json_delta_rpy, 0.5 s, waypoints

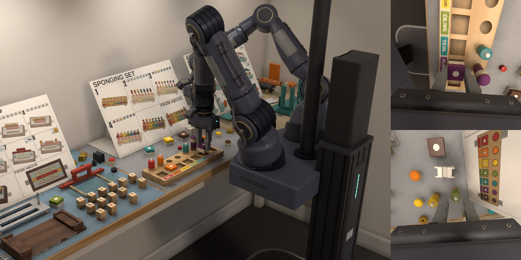R 492 -16 73, 0 0 -100, 100 -8 0, 29. L 299 165 61, 0 0 -100, 100 0 0, 31. Base. Camera -778 1435 840, 61 -69 -40, -75 -66 1

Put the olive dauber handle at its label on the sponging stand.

{"right": {"position": {"x": -0.8, "y": 0.0, "z": -31.7}, "rotation": {"roll": 0.0, "pitch": 0.1, "yaw": 0.0}, "grip": 0.00}, "left": {"position": {"x": -0.2, "y": -0.3, "z": -20.5}, "grip": 0.00}, "base": {"forward": 0.0, "left": 0.1, "turn_left": 0.0}}
